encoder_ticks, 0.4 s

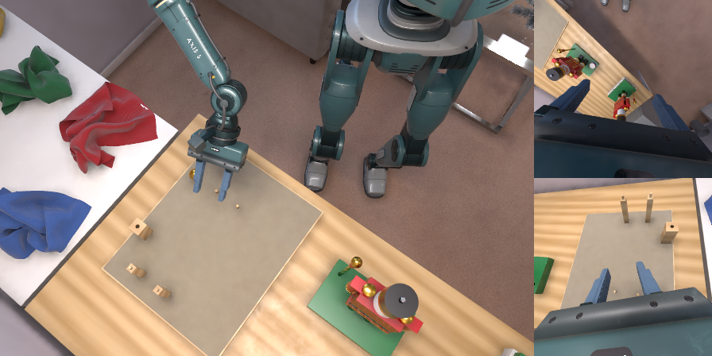R joints 56 85 -98 119 5 -44 -83, 419 -419 902, 68 -17 -71, -24 -97 0, 46. L joints 138 24 -126 66 -47 99 -149, 513 205 1315, 0 0 -100, 0 100 0, 110. Torso joints 481. Base. Camera 686 -264 1767, -34 -4 -94, -11 99 0
2680,3015,931,3406,2107,1547,1099,46,3619,2326,620,2793,1513,3172,348,110,481,0,0,2048

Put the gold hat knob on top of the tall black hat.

2576,3082,870,3376,1849,1616,1331,46,3619,2326,620,2793,1513,3172,348,110,481,0,0,2048
